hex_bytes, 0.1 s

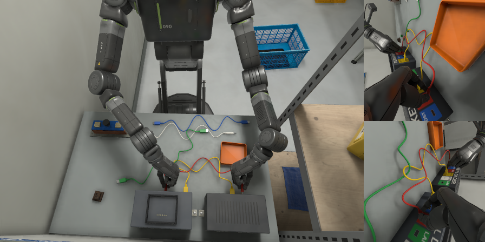R -82 840 157, -19 75 -63, 98 21 -4, 0, tips 15 40 123, 17 57 125, 7 44 67, -9 40 60, -21 40 54. L 209 839 153, 9 70 -71, 98 -21 -8, 0, tips 12 -37 125, 16 -56 126, 6 -44 66, -10 -42 58, -21 -40 53. Base. Camera 901, -2 89 46, 100 3 0

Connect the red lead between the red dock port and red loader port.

7EC7FE813800800800FFF8018267F48077D97F28008017F38008008007FE8037EF800800800800800800FFF8008008008008008008008008008008008008008008007FC800800
